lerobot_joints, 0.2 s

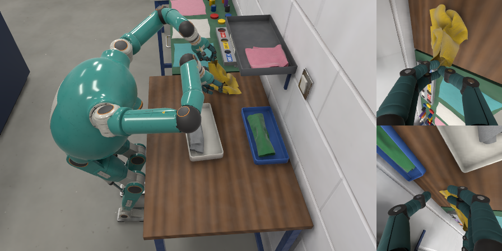R joints 129 54 -73 115 76 -81 -59, 528 2 147, 54 20 -82, -77 50 -39, 31, tips 0 -25 146, 12 24 147, -12 23 147. L joints 110 79 -55 124 -106 99 -108, 536 244 152, 54 17 -82, -83 -4 -55, 0, tips 0 6 144, 12 -7 146, -12 -4 145. Torso joints 368. Base. Camera 344 -1033 1045, 4 68 -74, 100 -6 -1
{"right_j1.pos": 128.7, "right_j2.pos": 53.6, "right_j3.pos": -73.1, "right_j4.pos": 115.2, "right_j5.pos": 76.0, "right_j6.pos": -80.8, "right_j7.pos": -59.1, "right_grip.pos": 25, "right_thumb_x.pos": 0.0, "right_thumb_y.pos": -24.9, "right_thumb_z.pos": 145.5, "right_index_x.pos": 11.5, "right_index_y.pos": 23.8, "right_index_z.pos": 146.7, "right_middle_x.pos": -11.5, "right_middle_y.pos": 23.2, "right_middle_z.pos": 146.7, "left_j1.pos": 110.4, "left_j2.pos": 79.5, "left_j3.pos": -55.3, "left_j4.pos": 123.8, "left_j5.pos": -105.7, "left_j6.pos": 99.4, "left_j7.pos": -107.7, "left_grip.pos": 0, "left_thumb_x.pos": 0.0, "left_thumb_y.pos": 5.8, "left_thumb_z.pos": 143.7, "left_index_x.pos": 11.5, "left_index_y.pos": -7.1, "left_index_z.pos": 146.0, "left_middle_x.pos": -11.5, "left_middle_y.pos": -4.1, "left_middle_z.pos": 144.8, "t1.pos": 367.6, "forward.pos": 0.0, "left.pos": 0.0, "turn_left.pos": 0.0}

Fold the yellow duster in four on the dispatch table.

{"right_j1.pos": 127.4, "right_j2.pos": 58.8, "right_j3.pos": -70.7, "right_j4.pos": 119.9, "right_j5.pos": 77.9, "right_j6.pos": -78.3, "right_j7.pos": -62.5, "right_grip.pos": 24, "right_thumb_x.pos": 0.0, "right_thumb_y.pos": -24.1, "right_thumb_z.pos": 145.5, "right_index_x.pos": 11.5, "right_index_y.pos": 22.8, "right_index_z.pos": 146.7, "right_middle_x.pos": -11.5, "right_middle_y.pos": 22.9, "right_middle_z.pos": 146.6, "left_j1.pos": 112.1, "left_j2.pos": 80.7, "left_j3.pos": -53.4, "left_j4.pos": 126.6, "left_j5.pos": -104.7, "left_j6.pos": 100.2, "left_j7.pos": -107.8, "left_grip.pos": 0, "left_thumb_x.pos": 0.0, "left_thumb_y.pos": 2.5, "left_thumb_z.pos": 142.5, "left_index_x.pos": 11.5, "left_index_y.pos": -2.7, "left_index_z.pos": 144.4, "left_middle_x.pos": -11.5, "left_middle_y.pos": -2.2, "left_middle_z.pos": 144.0, "t1.pos": 367.5, "forward.pos": -0.1, "left.pos": 0.0, "turn_left.pos": 0.0}
